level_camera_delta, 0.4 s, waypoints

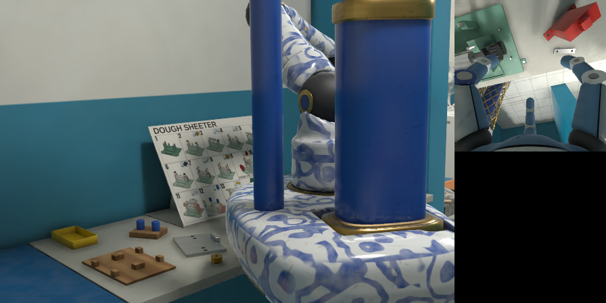R 315 210 1492, 4 100 2, 100 -4 -3, 111, tips 0 -65 147, 54 32 147, -54 31 147. Base. Camera 407, 0 15 99, 100 3 0

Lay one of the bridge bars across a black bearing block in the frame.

R601506543500590504471t500511500i484490499m516491499 B500500500
